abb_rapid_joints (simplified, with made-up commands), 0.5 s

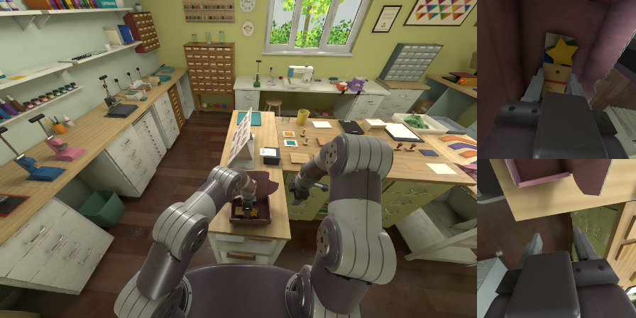R joints 12 22 22 108 6 19 -106, 446 -266 192, 17 0 -98, 98 -3 17, 63. L joints -31 52 32 64 0 33 -61, 455 -44 39, -1 1 -100, -100 2 1, 47. Torso joints 852. Base. Camera 25 -1 851, 72 0 -70, 0 -100 0
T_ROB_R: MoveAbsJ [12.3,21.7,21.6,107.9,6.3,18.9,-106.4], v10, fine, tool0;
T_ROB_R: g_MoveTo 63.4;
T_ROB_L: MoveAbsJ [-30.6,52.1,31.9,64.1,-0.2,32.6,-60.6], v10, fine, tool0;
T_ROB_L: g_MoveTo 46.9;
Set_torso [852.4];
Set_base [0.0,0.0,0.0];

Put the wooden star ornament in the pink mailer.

T_ROB_R: MoveAbsJ [12.0,21.7,21.6,108.0,6.1,18.9,-105.8], v10, fine, tool0;
T_ROB_L: MoveAbsJ [-30.5,52.3,32.0,64.0,-0.3,32.2,-60.6], v10, fine, tool0;
T_ROB_L: g_MoveTo 24.3;
Set_base [0.0,-0.1,0.0];
